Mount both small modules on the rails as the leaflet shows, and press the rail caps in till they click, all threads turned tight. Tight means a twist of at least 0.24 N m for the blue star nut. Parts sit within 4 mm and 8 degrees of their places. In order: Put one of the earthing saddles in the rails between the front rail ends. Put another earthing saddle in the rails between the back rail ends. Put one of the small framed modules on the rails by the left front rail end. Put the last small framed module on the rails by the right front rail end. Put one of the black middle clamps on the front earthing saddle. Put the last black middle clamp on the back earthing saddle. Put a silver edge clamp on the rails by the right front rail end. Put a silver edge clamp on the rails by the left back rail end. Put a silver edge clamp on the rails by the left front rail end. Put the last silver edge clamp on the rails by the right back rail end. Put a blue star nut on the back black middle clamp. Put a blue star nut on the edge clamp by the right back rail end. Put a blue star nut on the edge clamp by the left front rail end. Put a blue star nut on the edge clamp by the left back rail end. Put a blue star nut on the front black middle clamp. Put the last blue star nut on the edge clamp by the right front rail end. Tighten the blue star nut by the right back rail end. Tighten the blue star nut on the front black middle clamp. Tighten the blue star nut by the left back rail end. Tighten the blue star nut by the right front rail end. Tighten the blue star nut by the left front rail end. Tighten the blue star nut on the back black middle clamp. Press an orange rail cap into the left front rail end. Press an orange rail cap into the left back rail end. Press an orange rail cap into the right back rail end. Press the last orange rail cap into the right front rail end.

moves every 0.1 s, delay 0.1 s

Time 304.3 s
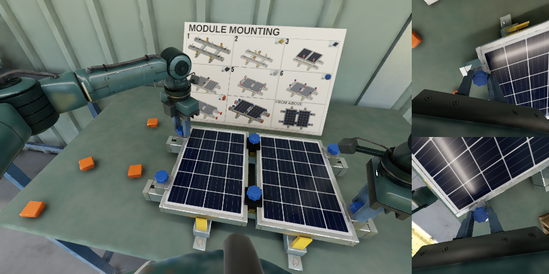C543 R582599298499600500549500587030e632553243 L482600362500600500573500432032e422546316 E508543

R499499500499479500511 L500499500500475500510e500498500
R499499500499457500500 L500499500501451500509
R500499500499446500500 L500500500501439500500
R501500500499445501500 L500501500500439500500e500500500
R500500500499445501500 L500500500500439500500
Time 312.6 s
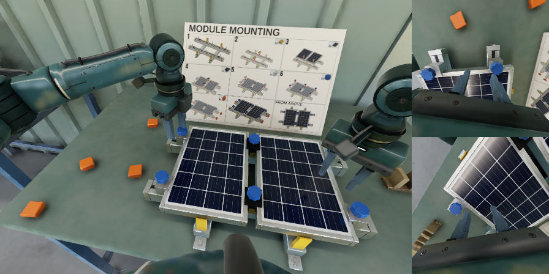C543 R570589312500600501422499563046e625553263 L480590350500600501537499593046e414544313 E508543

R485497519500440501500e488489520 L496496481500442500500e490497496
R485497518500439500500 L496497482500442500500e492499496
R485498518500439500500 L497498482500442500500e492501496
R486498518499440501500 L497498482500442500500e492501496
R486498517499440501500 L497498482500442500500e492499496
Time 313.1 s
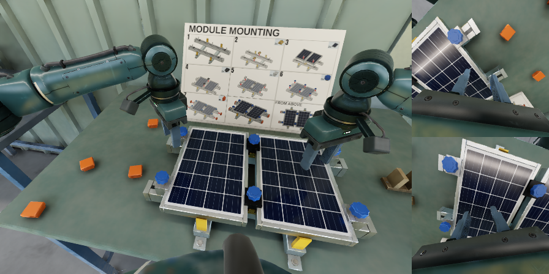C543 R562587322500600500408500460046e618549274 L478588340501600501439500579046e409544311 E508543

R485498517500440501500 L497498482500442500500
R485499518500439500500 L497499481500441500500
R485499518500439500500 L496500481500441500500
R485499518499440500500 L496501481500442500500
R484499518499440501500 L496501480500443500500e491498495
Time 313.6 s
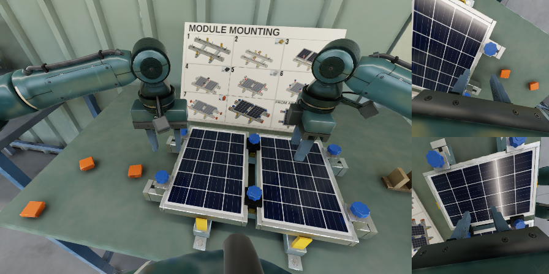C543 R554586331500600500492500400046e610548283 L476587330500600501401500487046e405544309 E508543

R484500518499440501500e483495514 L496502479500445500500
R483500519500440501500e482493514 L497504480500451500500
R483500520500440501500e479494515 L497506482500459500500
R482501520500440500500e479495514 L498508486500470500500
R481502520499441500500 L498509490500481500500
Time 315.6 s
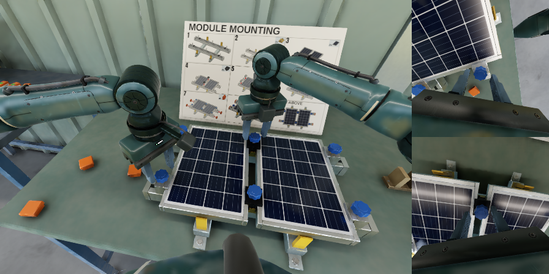C543 R534595352499600501598500518046e586548297 L474593317501600501429501429046e400547305 E508543

R500504500500500500460 L499516500500508500460e498503498
R500500500500500500460 L500511500500502500460
R501500500500500500460 L500504501500500500460
R501500500500500500464
hold
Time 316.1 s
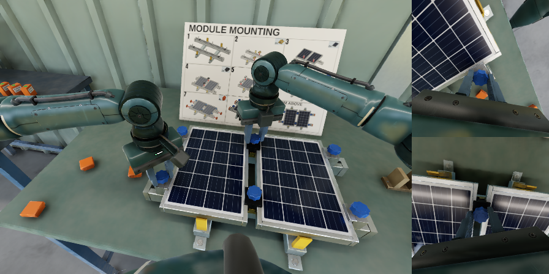C543 R535599352500600501598500518031e586550297 L474599317500600501418501442030e400549305 E508543

hold
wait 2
R498500499500522501500 L501501500500521500500
R498500499500545501500e500500500 L501501500500543500500
R498500499500557501500 L501501500500553500500
R498500500501558501500 L501501500500553500500
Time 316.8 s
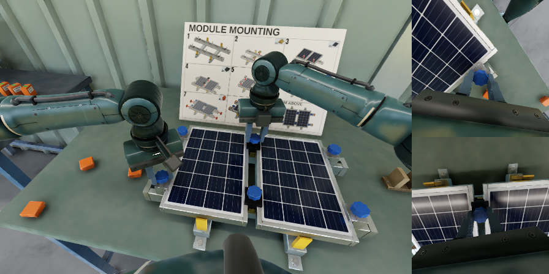C543 R535598352500600501599500487030e586550297 L474599317500600501405501468030e400549305 E508543

R498500500501558501500 L501501500500554500500
R497500500501558501500 L501501500500554500500
R497500500502558500500 L501501500500554500500e502497501
R497500500502558500500 L501501500500554500500
R497500500502559500500e499503500 L500501500500554500500
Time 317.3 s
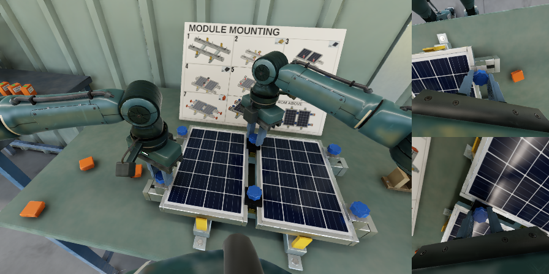C543 R535599352500600500540500408030e586552297 L474599317501600501419500559030e399548305 E508543

R497500500502559500500 L500501500500553501500
R497500501502558500500 L500501500500553501500
R497500501502558500500 L500501500500554501500e500497501
R497500501502558500500 L500501500500554501500
R497500501502558500500e499503500 L500501500500554501500
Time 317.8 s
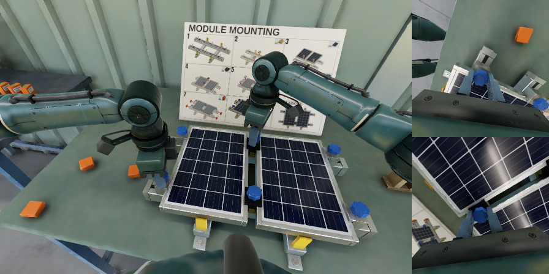C543 R535599352499600499441499419030e585555297 L474599317501600501502499600030e399547305 E508543

R497500501503558499500 L500501500500554501500
R497500501503558499500 L500501500500554501500
R497500502502558499500 L500501500500554501500
R497500502502558499500 L500501500500554501500e500497501
R497500502502559499500 L500501500500554501500
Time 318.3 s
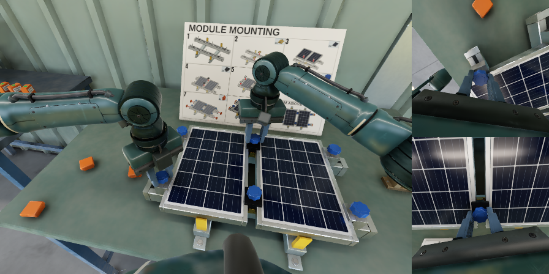C543 R535599352499600500400499510030e584558296 L474599317501600500583499556030e399547305 E508543

R497500501501559499500e496505500 L500501500500553500500
R498500501501558499500 L500501500500553500500
R498500501501558499500 L501501501500554500500e500496501
R498500501501558499500e498502500 L501501501500554500500
R498500501501558499500e500496501 L501501501501553500500
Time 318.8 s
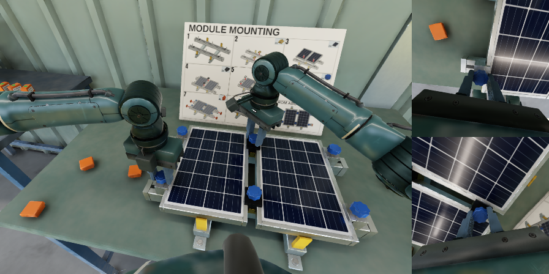C543 R535599352499600500458499591030e583561296 L474599317501600500593499464030e399545305 E508543

R498500501501558499500 L500501501500553500500
R498500501502555499500 L501501500500550500500
R498500500501536499500 L501501500501533500500
hold
hold
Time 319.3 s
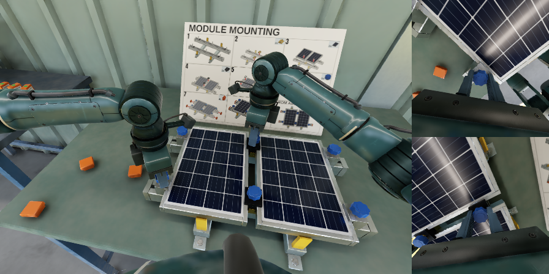C543 R535599352499600500547501588030e582562296 L474600317501600500535500406030e399545305 E508543

L501501501500500500500
hold
hold
R498500500501476500511 L501501500501475500511
R498500500501451500500 L501501500501451500500
R499500500500439499500e504490501 L500501500500439500500e500500500
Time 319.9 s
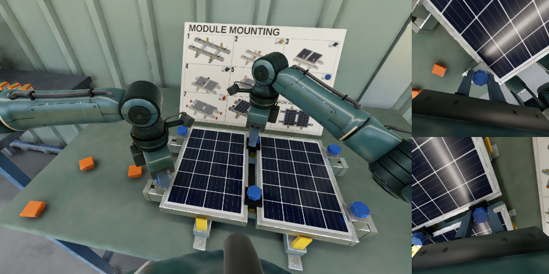C543 R535599352498600501528500596037e582562296 L474600317501600501553500415037e399545305 E508543

R500500500500439499500 L500500501500438500500
R500500500499439500500 L500499501500438500500
R500500500499439500500 L500500500500439500500
R501500501499439500500 L500500500500439500500
R500500500499439500500e504491501 L500500500501438500500e500499499
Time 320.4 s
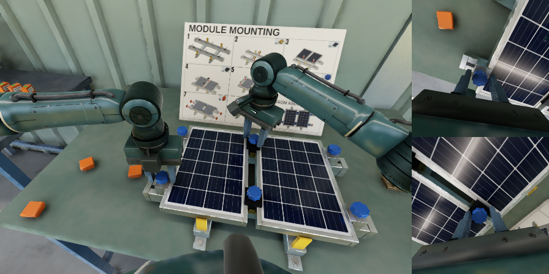C543 R534599352499600501427499569041e584559296 L474600317501600500600499509041e400546305 E508543

R500500500499439500500 L500500500500438500500
R500500500499439500500 L500500500500438500500
R500500500499439500500 L500500500500438500500
R500500500499438500500 L500500500500439500500
R500500500500438500500e503493500 L500500499500439500500e500500500
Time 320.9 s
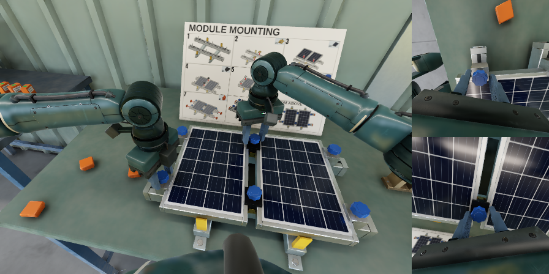C543 R534599352499600501406500466041e585555297 L474600317501600501536499593041e400547305 E508543

R500500500500439500500 L500500500500438500500
R501500500499439500500 L500500500500438500500
R500500500499439500500 L500500500500439500500
R500500500499438500500 L500500500500439500500e499499500
R500500500499438500500 L500500500500438500500
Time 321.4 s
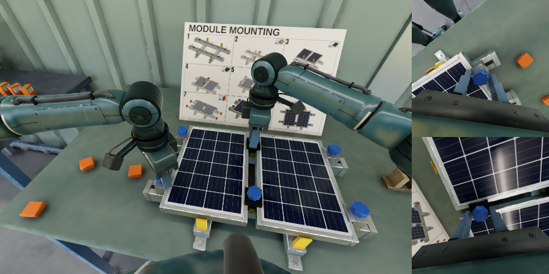C543 R534599352499600501488501401041e586553297 L474600317500600501433500574041e400548305 E508543

R501500500499439500500e502493500 L500500500500438500500
R500500500500439500500 L500500500500438500500
R500500500500439500500 L500500500500439500500
R500500500499439500500 L500500500500439500500
R500500500499439500500 L500500500501438500500
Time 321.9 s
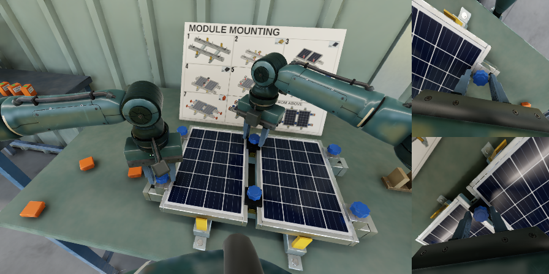C543 R534599352499600501583501444041e586550297 L474600317500600500404500474041e400549305 E508543

R500500500500438500500e501495500 L500500500501438500500e499501500
R500500500500438500500 L500500500500439500500
R500500500499443500460 L500500500500443500460
R500500500499463500500 L500501500500463500500
L500500500501485500500
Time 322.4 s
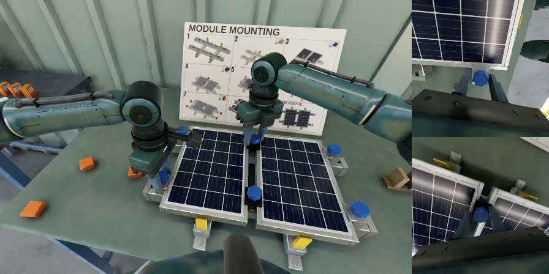C543 R534599352499600501590500544033e586549297 L474600317500600500475500403035e400551305 E508543

hold
R499500500500504500500 L500500500500504500500
R499500500501525500500 L500500500500525500500e498496500
R499500499501547500500 L500500500500547500500
R499500499501559500500e500501500 L500500500500559500500
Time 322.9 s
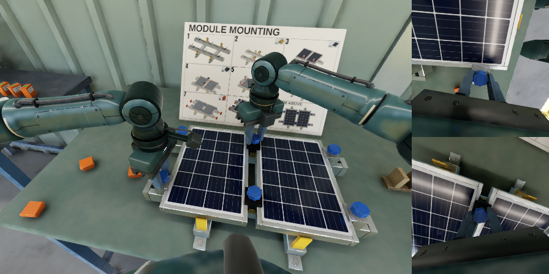C543 R535599352499600501596500528030e586549297 L474600317500600500459500409031e400550305 E508543

R498500499501562500500 L500500500500561500500
R498500499501563500500 L500500501500562500500
R498500499501562500500 L500500501500562500500
R497500499501562500500e499502500 L501500501500562500500e500495501
R497500499501562500500 L501500501499562500500
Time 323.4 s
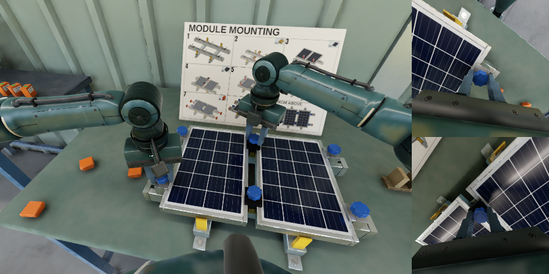C543 R535599352499600501569501428030e586551297 L474600317500600501400501495031e399550305 E508543

R497500500501562500500 L501500501499561500500
R497500500501562500500 L501500501500561500500
R496500500501562500500e498503500 L501500501500562500500
R496500500501563500500e497503501 L501500501500562500500
R496499501502563500500e498504500 L501500501500561500500
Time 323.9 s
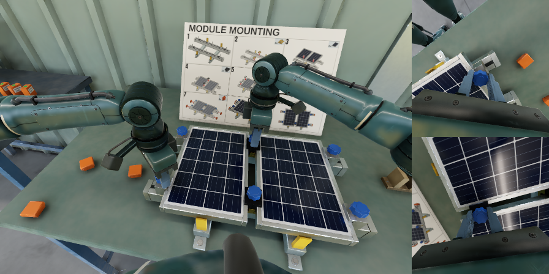C543 R535599352500600500466500406030e586552297 L474600317500600500451500587031e399548305 E508543

R496499501502562500500e498504500 L501499500500562500500
R496499501502562500500e498504500 L501499500500562500500
R497499502502562500500e498504500 L501499500500562499500
R497499502503562500500 L501499500500562499500
R497499502503563499500 L501499500500562500500e501494501
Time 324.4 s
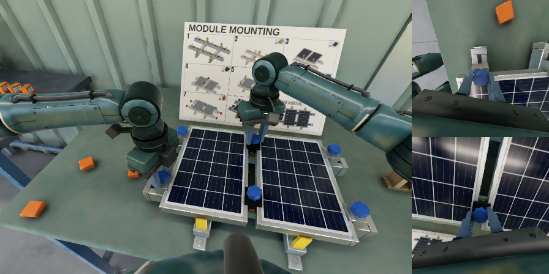C543 R535599352499600499401499488030e585554297 L474600317500600501556499583031e399547305 E508543

R497499502502563499500 L501499500500562500500
R498499502502563499500 L501499500499562500500
R498499502502562499500 L501499500499562500500
R498499502502562499500e496504501 L501499500499562500500
R498499501502562499500 L500499500500561500500
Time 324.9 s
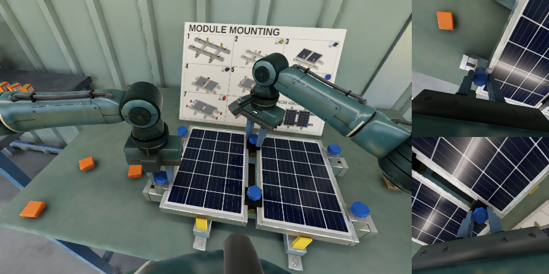C543 R535599352498600500445499583030e584559296 L474600317501600501599500487031e399546305 E508543

R498499501501563499500 L500499500500561500500
R498499501501563499500 L500499500500561500500e502494501
R498498501501558499500 L500499500500558500500
R498498500501538499500 L500499500500537500500
L500499500500515500500
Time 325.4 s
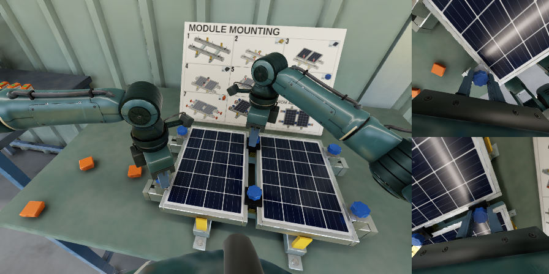C543 R535599352499600500545500589030e582562296 L474600317501600500538500408031e399544305 E508543

hold
R498498500
R500500500500500500500
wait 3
R499499500501476500511 L500499500500475500510
R498499500500451500500 L500499500500451500500
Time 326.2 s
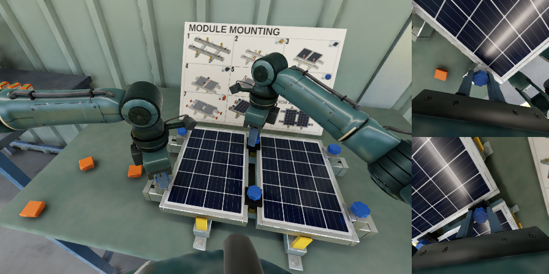C543 R535599352499600500550500587030e582563296 L474600317501600500533500406031e399544305 E508543

R498498500500439500500 L500499500500439500500
R500500500500439500500 L500500500500439500500e500501500
R501500500499439500500 L500501500500438500500
R501500500499439500500 L500501500500438500500
R500500500499439500500e504491501 L500500500500439500500e500500500
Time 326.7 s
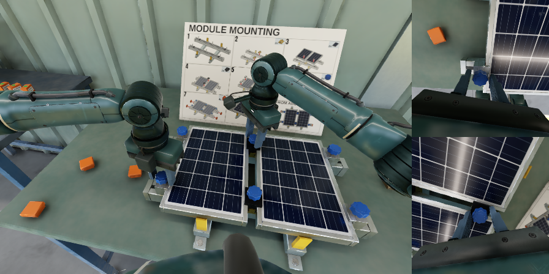C543 R535599352499600501455499589041e583560296 L474600317501600501597499477041e399546305 E508543

R500500500500439500500 L500500500500439500500
R500500500500438500500 L500500500500439500500
R500500500499438500500 L500500499500438500500
R500500500499439500500 L500499500500438500500e500501500
R500500500499439500500 L500500500500439500500
